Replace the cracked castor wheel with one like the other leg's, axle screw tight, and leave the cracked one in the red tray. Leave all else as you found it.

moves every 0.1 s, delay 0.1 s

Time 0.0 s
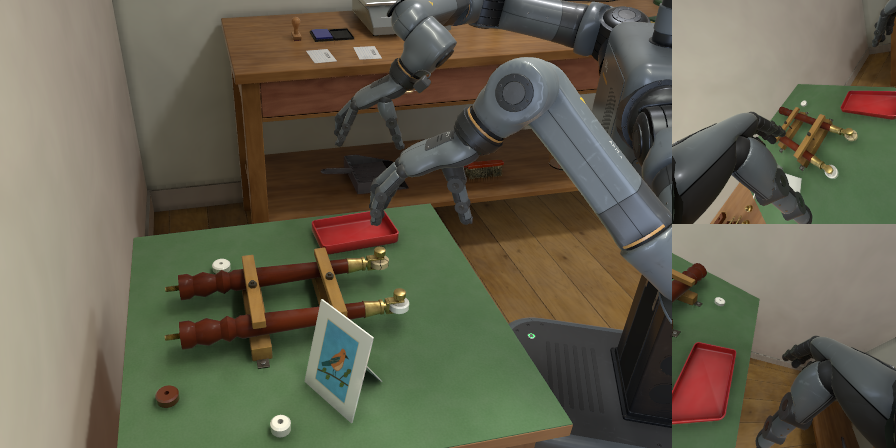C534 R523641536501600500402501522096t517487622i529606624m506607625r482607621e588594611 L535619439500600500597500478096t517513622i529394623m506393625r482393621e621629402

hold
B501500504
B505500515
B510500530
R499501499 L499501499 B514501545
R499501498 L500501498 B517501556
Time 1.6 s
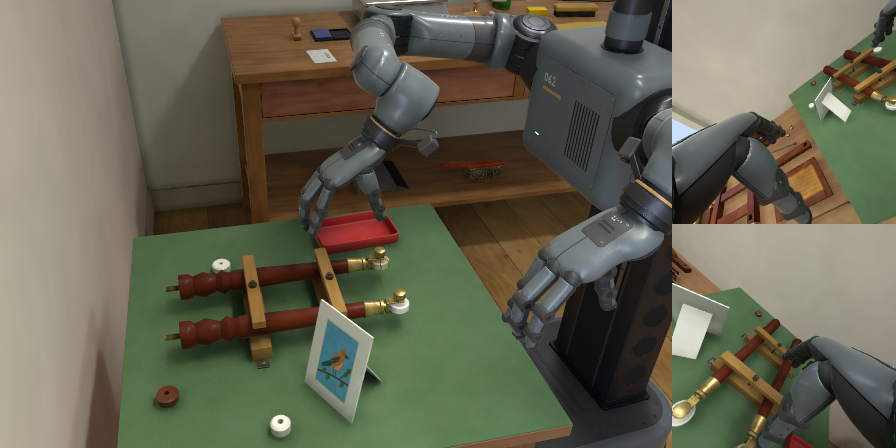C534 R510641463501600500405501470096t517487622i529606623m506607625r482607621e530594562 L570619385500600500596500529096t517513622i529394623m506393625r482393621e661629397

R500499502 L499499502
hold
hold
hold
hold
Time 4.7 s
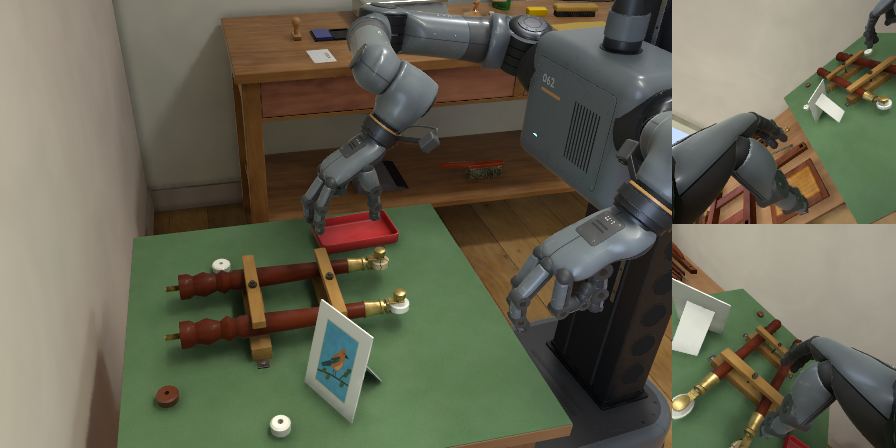C534 R509641468500600500405500468077t517499624i528593625m506594625r487541567e527594566 L567622391500600500598500522077t517501624i528407625m506406625r487460567e662629397

R496501550500498500500t500505500i500497500m500496500 L477515544500518500500t500488500i499510500m500511500
R496501551r500500499 L477516545500518500500t500490500i500504500m500505500
R495501550500498500500t500511500i499493500m500493499r500500497 L477515545500518501500t500498500i500504500m500504500
R495501550501498500500t500501500i500499500m500499500r500500499 L477515545501519501500t500498500
R496501550501498499500t500511499i500495499m500495499r500500499 L477515545501519500500
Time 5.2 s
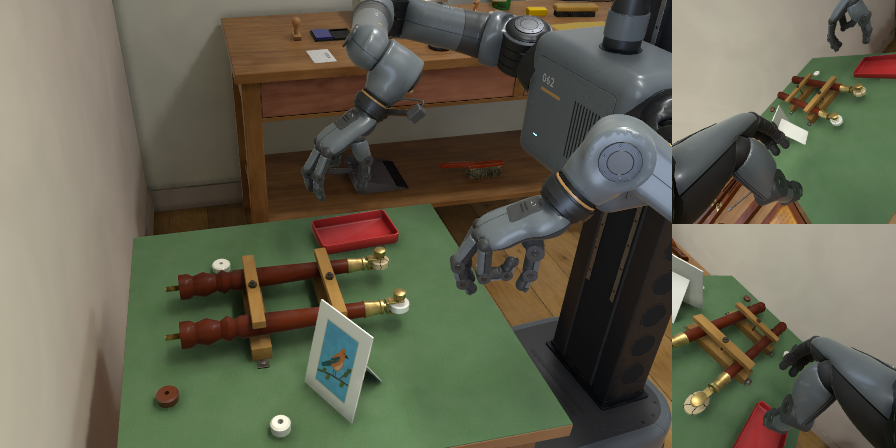C534 R507641498500600499406499465055t517512624i527583625m506584624r487541565e536593599 L554630417500600500599500485050t517487624i527421625m506421625r487460567e654625393

R496501551500498499500t500495500i500503500m500502501r500500501 L476516545500518500500t500488498i500506499m500506498r500500498
R495500551500498500500m500502500r500500501 L476516545500518501500t500500499i500501500m500501500r500500499
R495501552 L476516545501519501500t500501500i500499500m500499500r500500501
R496501548500498500500i500501500 L476516545501519501500m500497501r500500501
R497501540 L476515544501518501500
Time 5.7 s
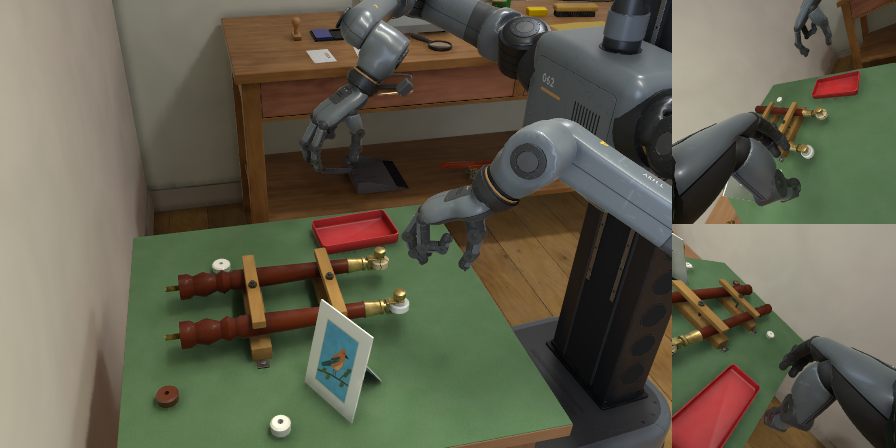C534 R505642525500600500408500462061t517508624i527586625m506585624r487541566e557587622 L542639442501600500588499452045t517484623i526423625m506423624r487460567e635621390

R497500531 L476516545500518501500
R498500520 L476516545500518501500
R498500511501499500500 L477516544501518500500
L478517542501517500500
L481518534500514501500
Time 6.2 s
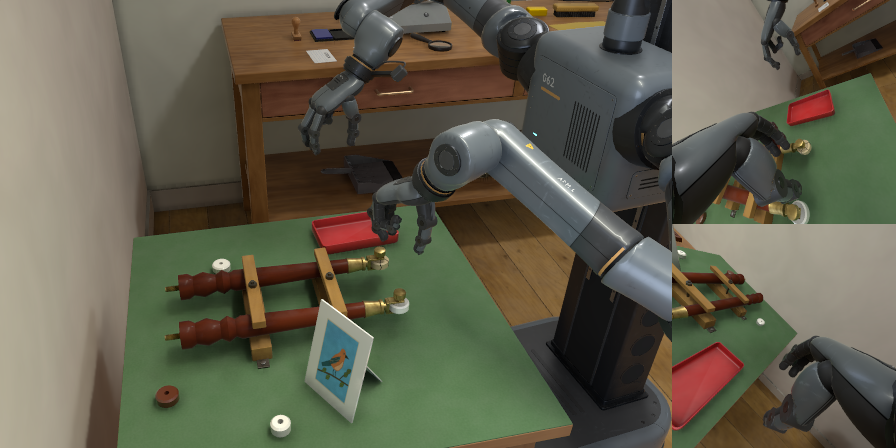C534 R504642538499600500409500460061t517508624i527586625m506585624r487541566e567584627 L530648466501600500566499425047t517485624i526422625m506422625r487460567e610630397

L487517526500511501500
L492514516500506501500
L496511507500503501500
L499507502501510500500
L500503499501524500500
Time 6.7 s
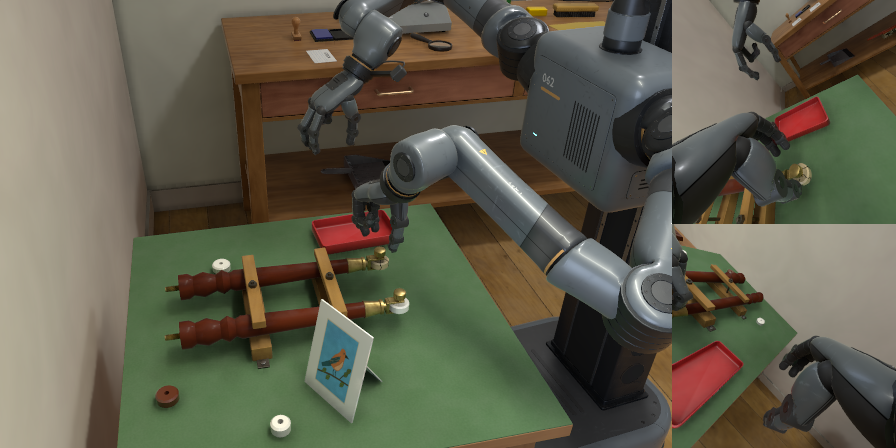C534 R504642538500600500409500460061t517508624i527586625m506585624r487541566e567584627 L525655476500600499555500416047t517485624i526422625m506422625r487460567e603633401

L499501499500537500500
R500500501 L499500500500545500500
L499499500500548500500
L500499500500548500500
L500499500500549500500
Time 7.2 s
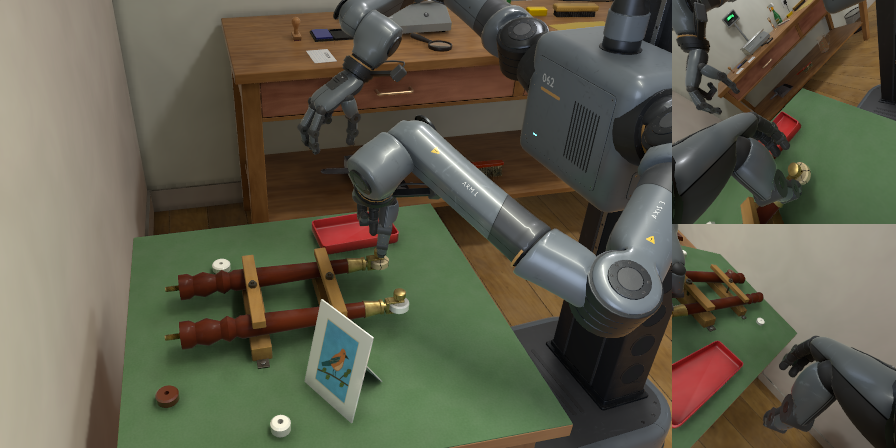C534 R504642538500600500409500460061t517508624i527586625m506585624r487541566e567584627 L524656476500600500480500402047t517485624i526422625m506422625r487460567e588629410

L499500500500548500500e467475522
L499500501500548500500e469458518
L499499499499549500500e472450519
L500499499499542500500e478455519
L500499500500533500500e485465516
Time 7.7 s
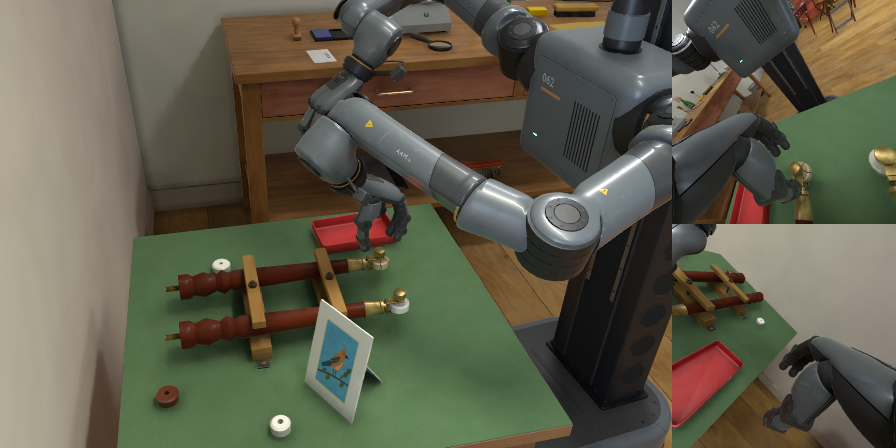C534 R504642538500600500409500460061t517508624i527586625m506585624r487541566e567584627 L524656476500600500411500455047t517485624i526422625m506422625r487460567e572609422

R500500499 L500500499500521500500e491481512
L499500499500509500500
L500500500
hold
hold
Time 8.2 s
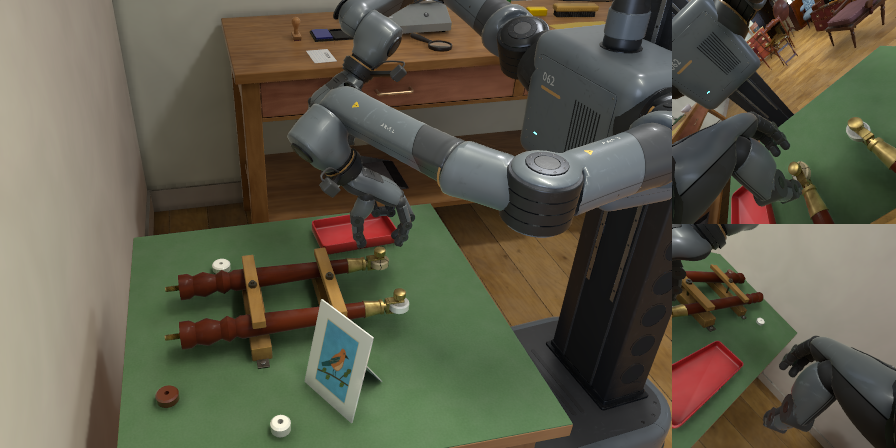C534 R504642538500600500408500460061t517508624i527586625m506585624r487541566e566584627 L524656476500600500402500480047t517485624i526422625m506422625r487460567e570605425

hold
L500503500t500493500i499506500m500506500e500496499
L500507499t500488500i499511500m500511500e500495499
R500499501 L500510500t500487500i499512500m500512500e500497499
L501511500t500489500i499512500m500512500e500498499
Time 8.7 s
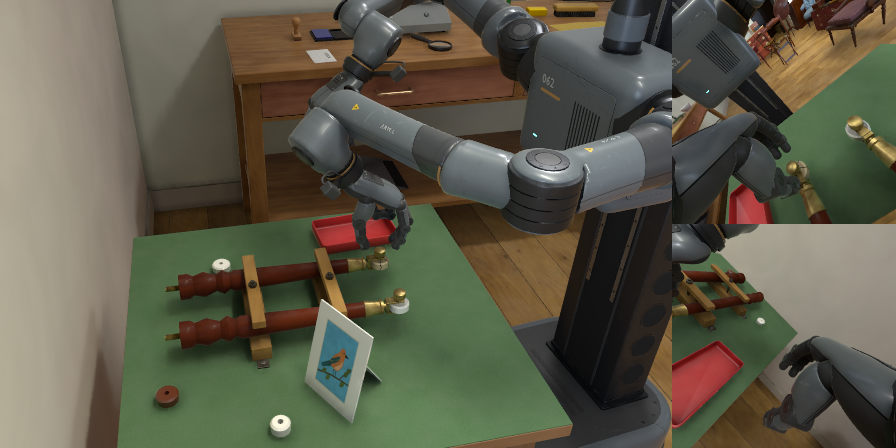C534 R504642538500600500409500460061t517508624i527586625m506585624r487541566e567584627 L524659476500600500402500480027t517475624i525432625m506431625r487460567e570603425

L501510500t500491500i499506500m500505500e499498500
L501508500t500497500i499506500m500505500e499495501
Lt500499499i500502499m500501499e499494501
L501503500t501488496i500506498m500506497r500500498
L500502500500499500500t503477491i499510496m500510495r500500497
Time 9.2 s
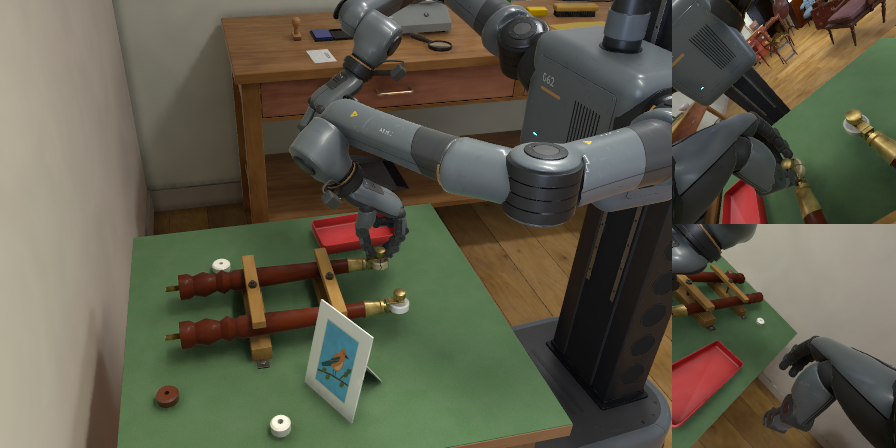C534 R504642538500600500409500460061t517508624i527586625m506585624r487541566e567584627 L524662475500600500402500480013t517469623i525439624m506439624r487460566e570601425

Lt503473489i499513495m500511495r500500497
R500500499 L501501500r500500497
Lt503474490i499514495m500511496r500500497
Lr500500497
Lm500511495r500500497
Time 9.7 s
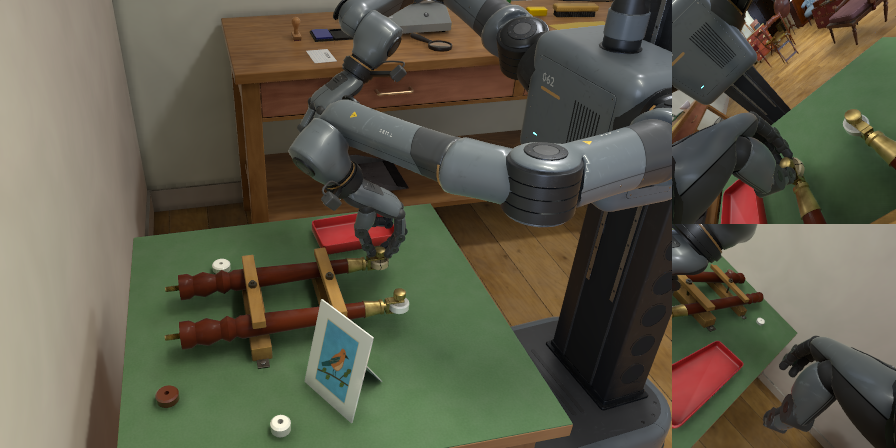C534 R504642538500600500409500460061t517508624i527586625m506585624r487541566e567584627 L524662475500600500402500479010t516467623i525440624m506441623r487460562e570601425

Lt504476490i499513495m500510495r500500497
Lt503478492i499512496m500509496
L501501500500499500500t503480493i499511497m500508497r500499498
L501501500500493500500m500507497
Re500500499 L501500500500486500500t503481493i499510496e505497492
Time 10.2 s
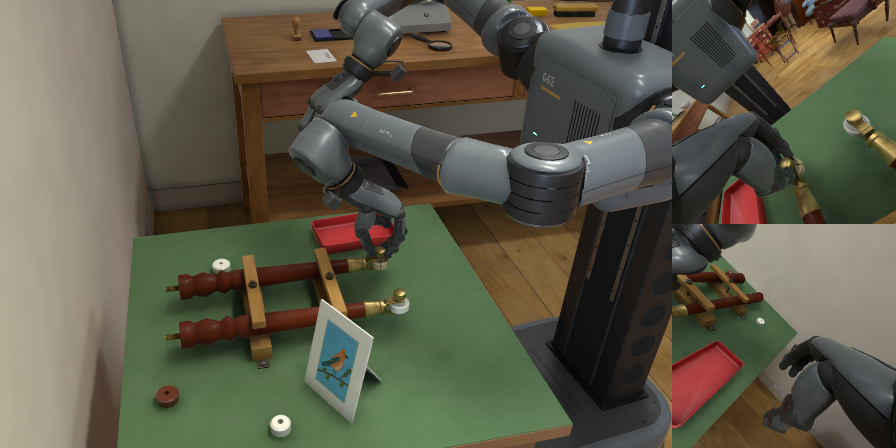C534 R504642538500600500409500460061t517508624i527586625m506585624r487541566e567584627 L524662475500600500403500477010t517468623i525440625m506441624r487459558e570601425

L501500500500478500500t503482494i499509496m500507497r500499499
L501500500500471500500t503484495i499508497m500506497
L501500500501467500500t505484495r500499499e516498478
L500500500501467500500t507482494m500508496
R501500501 L500500501500470500500
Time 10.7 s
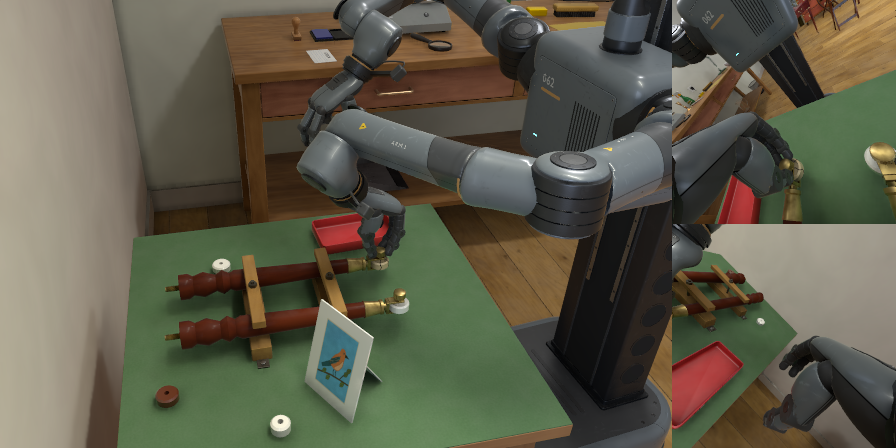C534 R504642538500600500409500460061t517508624i527586625m506585624r487541566e567584627 L525662475500600500429500430011t512468623i525442624m506440624r486458557e577600415

L500500501500475500500t510481494m500510496
L500500501500486500500t509480493i499508497m500510496e510495491
Lt506479492
Li499510496m500508496
L501500499t504479493
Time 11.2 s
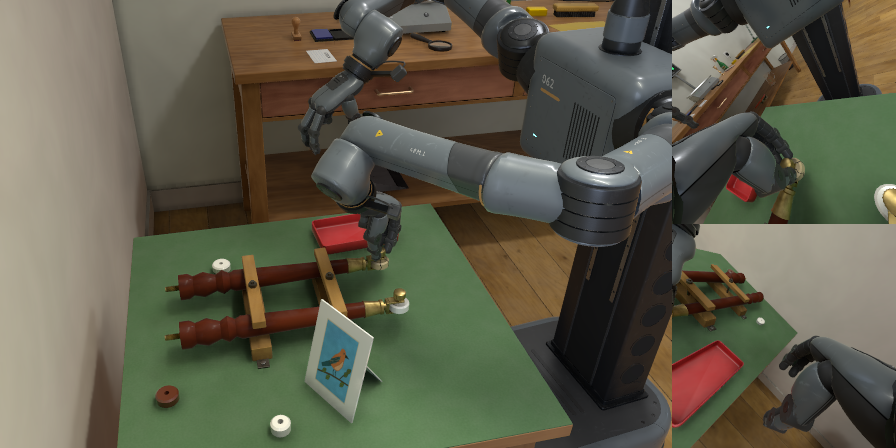C534 R504642538500600500409500460061t517508624i527586625m506585624r487541566e567584627 L524662476500600500448500415010t517468623i525440624m506442623r486458556e581598411

L501500499500499500500
R500500500 L501500500500492500500
L501500500500484500500
L501500500500473501500
L502500500500465501500e524489481
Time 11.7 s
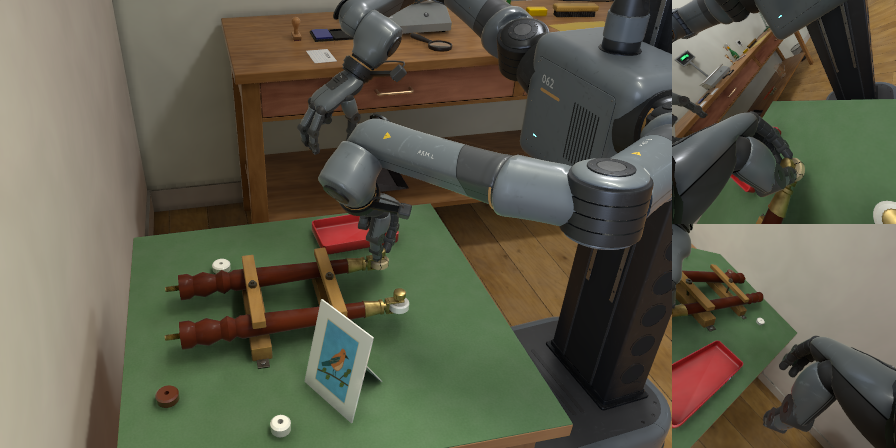C534 R504642538500600500409500460061t517508624i527586625m506585624r487541566e567584627 L524662476500600500470500405010t518468623i525440624m506442623r486458556e586597406

L502500500500462500500t503480493i499510497m500507497
L502500500500462500500e523482487
L502500500501470500500
L502500501501478500500t503482494
L501500501500488500500
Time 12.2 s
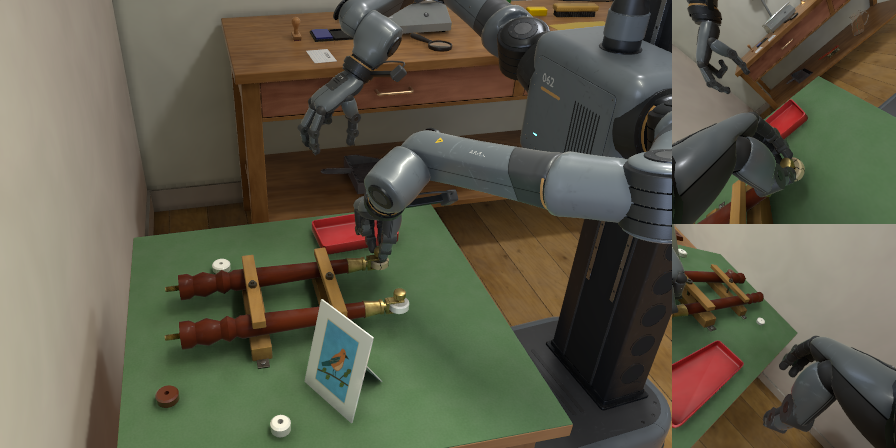C534 R504642538500600500409500460061t517508624i527586625m506585624r487541566e567584627 L525662476500600500526500404010t517467623i525440625m506441624r486458556e596591400

Lt503483495i499509497
Lm500507497
Lt504484495
Lt503488496i499506498m500505498
Lt501496499i500502499m500502499
L501501501t500501500i500499500m500499500
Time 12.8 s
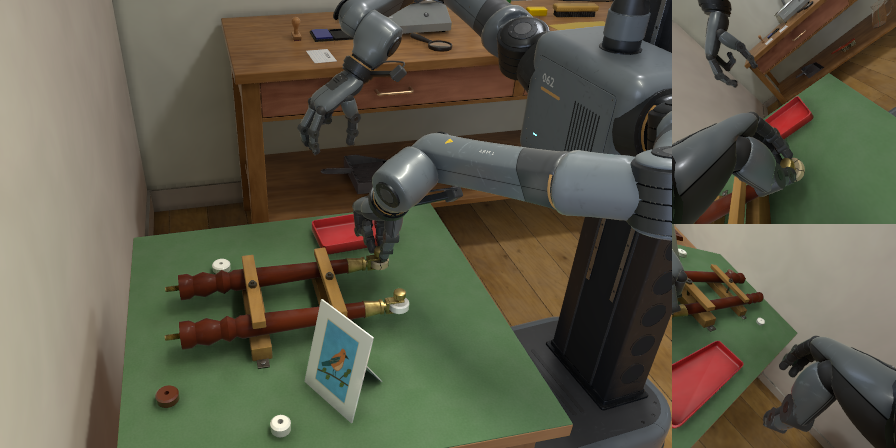C534 R504642538500600500409500460061t517508624i527586625m506585624r487541566e567584627 L525662476500600501533500406012t517469623i525439624m506441624r486458556e597589399

Lt500501500i500499500m500499500
Lt500501500i500498500m500498500
Lt500502500i500497500m500497500
Lt500505500i501494500m500493500r500501502
Lt500507500i501493500m500490501r500501505
Lt500505500r500501505
Li500497500m500496501r500501506
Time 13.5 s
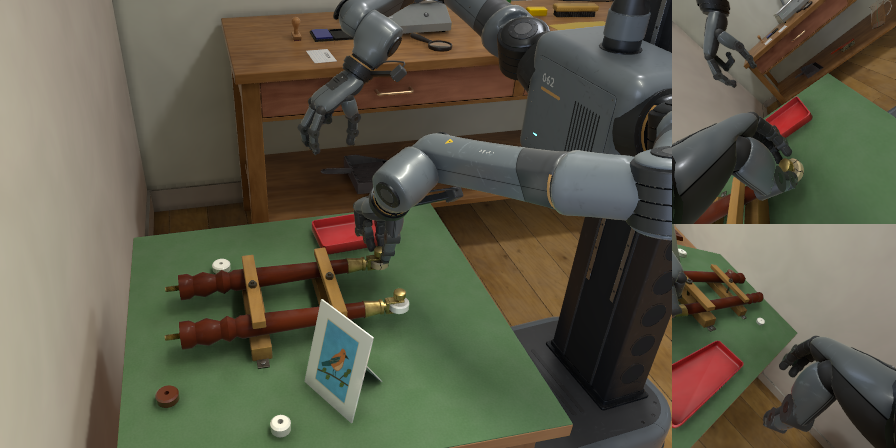C534 R504642538500600500409500460061t517508624i527586625m506585624r487541566e567584627 L525662476500600500533500406027t516476623i525432624m506432624r487459560e597589399

Lm500499500r500501505
L499499501r500501504
L498499503
L498500505r500500501
L498500506r500500501
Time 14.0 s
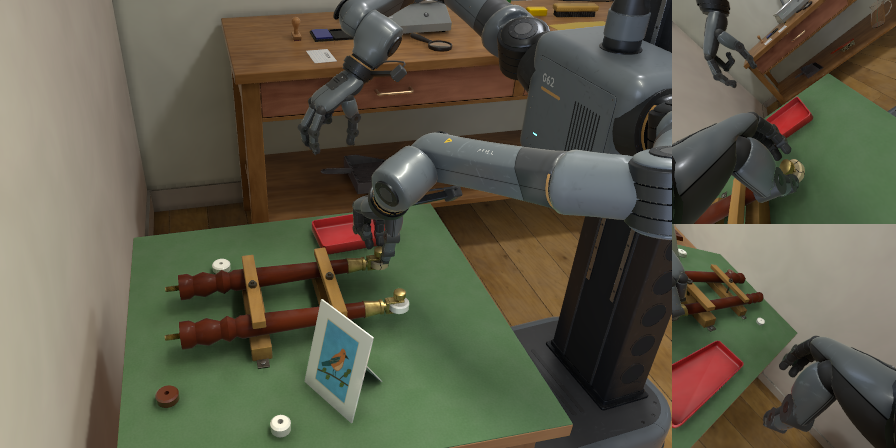C534 R504642538500600500409500460061t517508624i527586625m506585624r487541566e567584627 L524662477500600500533500406031t516477623i526430624m506430624r487460566e596589400

L499500506
L500500506t501499500
L502500506t501497500
L503500506t501495499e499494502
L503500506t502492499e498497502
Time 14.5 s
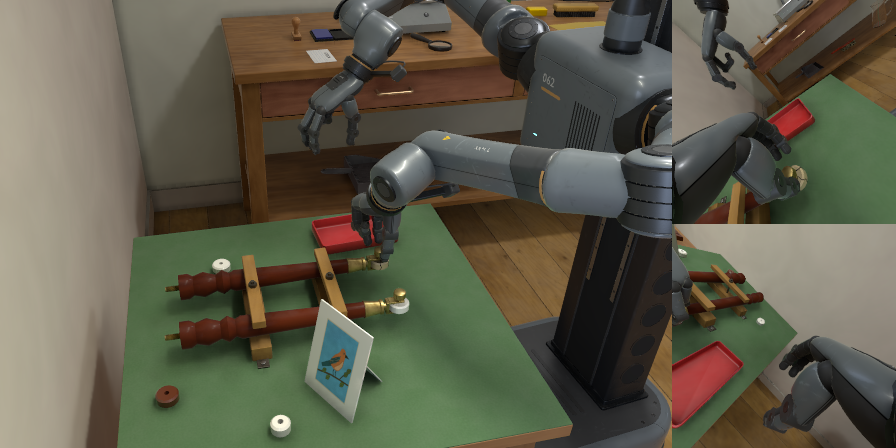C534 R504642538500600500409500460061t517508624i527586625m506585624r487541566e567584627 L524662479500600500533500406036t516482624i526430624m506430624r487460567e595588401

L502500506t502491499e499498501
R500500501 L501500505t502489499e499498501
L500500505t501488499e498500501
L499500506t501487498
L499500506t500487498
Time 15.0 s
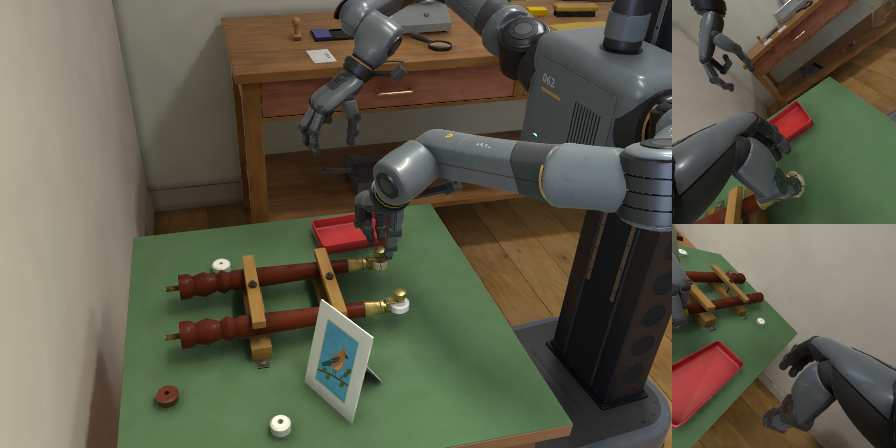C534 R504642538499600500409500460061t517508624i527586625m506585624r487541566e567583627 L526662481501600500533500406034t519481624i526430624m506430624r487460567e594588402

L498500505t498488498
L497500504
L496499503t496495499
R500500499 L496499502t496499500
L497500502t497503500
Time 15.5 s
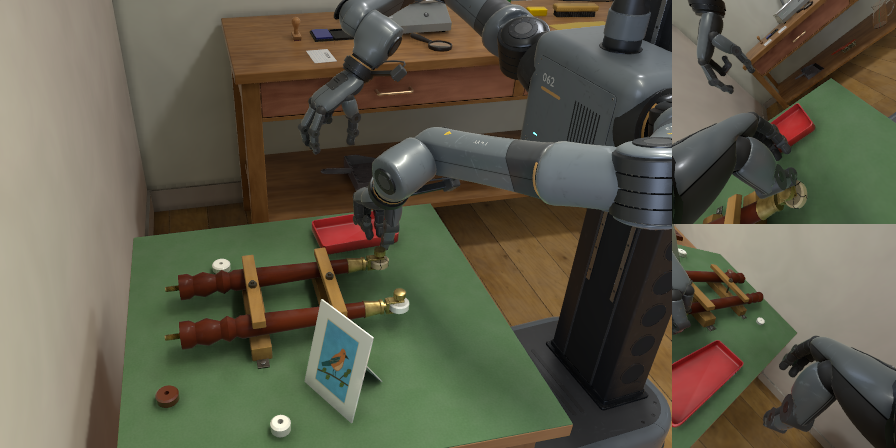C534 R504642538500600500408500460061t517508624i527586625m506585624r487541566e567583627 L525662484500600500533500406022t518468622i526430624m506430624r487460567e593588402

L497501502t498505501
L497500502t499506501
L496500501t499506501
L496500501t499507501
L496501500t499507501
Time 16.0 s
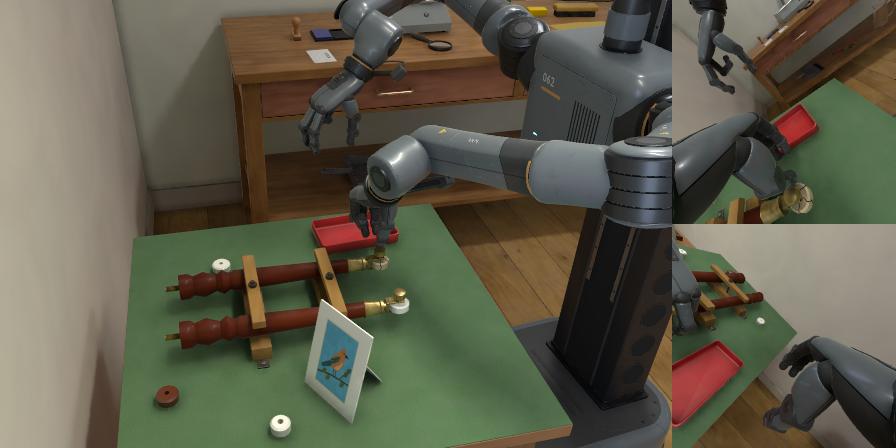C534 R504642538500600500408500460061t517508624i527586625m506585624r487541566e567583627 L523662485500600500533500406025t517472623i526430624m506430624r487460567e591588404

L495501498t499507501
L495501497t498507501
L496501496t498508501
L497501495t497508501
L497501494t497509501
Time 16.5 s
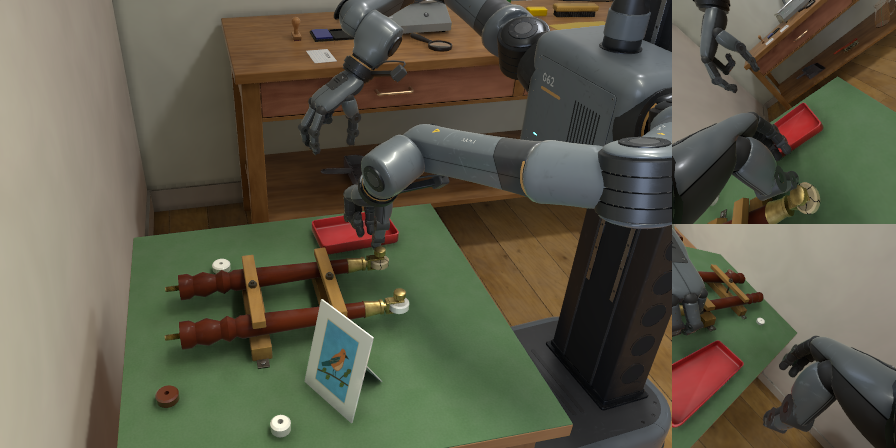C534 R504642538500600500409500460061t517508624i527586625m506585624r487541566e567583627 L521662485500600500533500406027t518473623i526430624m506430624r487460567e590589404

L498501494t497510501
L499501493t498511501
L500502493t498512501
L501502493
L502502493t500513501
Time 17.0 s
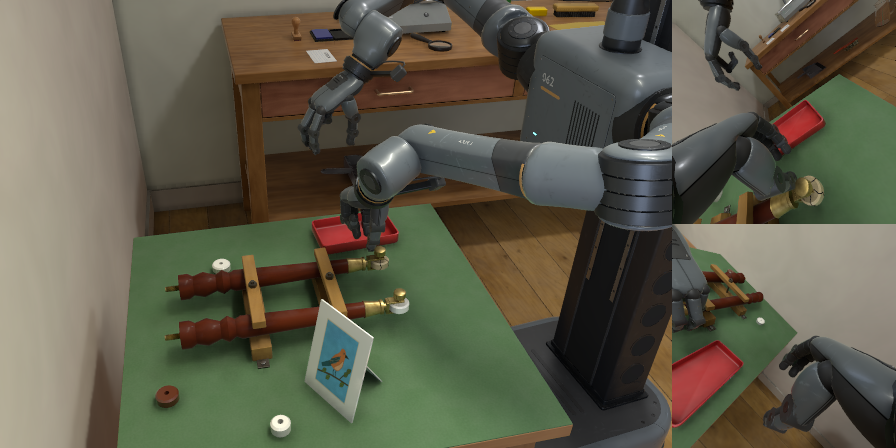C534 R504642538500600500408500460061t517508624i527586625m506585624r487541566e567583627 L519661483500600500533500405027t515473623i526430624m506430624r487460567e590589404

L503502494t502512501
L504501495t503510501
L504501496t504507501
L504501496t504503500
L504501498500500500500t504500500
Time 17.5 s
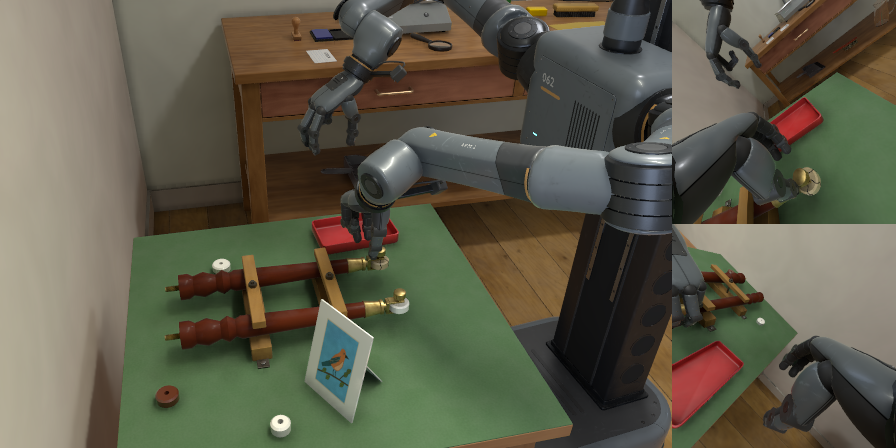C534 R504642538500600500409500460061t517508624i527586625m506585624r487541566e567583627 L520661480500600500533500406037t514484624i526430624m506430624r487460567e592590403

L505501498t504498500
R500500501 L505501499t504497500
L506500499t504496500
L506500500t504495500
L506500501t503494500
